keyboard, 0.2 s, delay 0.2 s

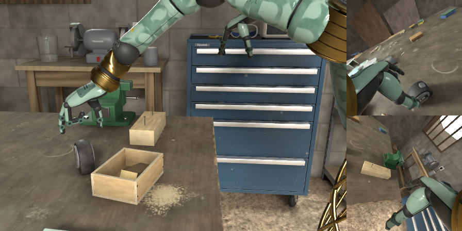R 166 102 875, 0 100 0, -64 0 77, 81, tips 13 -10 103, 18 89 104, 3 90 105. L -207 244 689, -9 97 23, 90 -1 43, 47, tips 13 1 104, 13 -80 105, 5 -36 62. Camera 352, 0 30 95, 100 0 0

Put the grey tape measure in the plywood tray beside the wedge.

-
